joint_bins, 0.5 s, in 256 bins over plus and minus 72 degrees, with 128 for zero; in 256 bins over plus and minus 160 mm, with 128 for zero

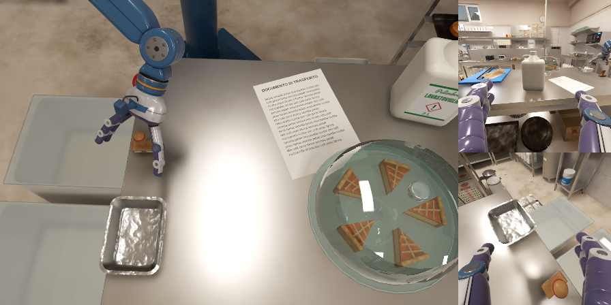R joints 158 69 99 57 68 15, 501 -669 132, 19 -69 -70, -96 -27 0, 126, tips 0 -75 146, 12 74 147, -12 74 147. L joints 144 67 99 51 -52 -55, 588 317 208, 62 -78 -5, -78 -62 -6, 126, tips 0 75 145, 12 -74 147, -12 -74 147. Torso joints 754. Camera 860 -714 776, -31 28 -91, 68 74 0

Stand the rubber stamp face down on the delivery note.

134 135 139 123 144 137 203 128 140 128 128 114 128 128 114 128 128 128 128 128 128 128 255 128 128 128 128 128 128 128 128 128 128
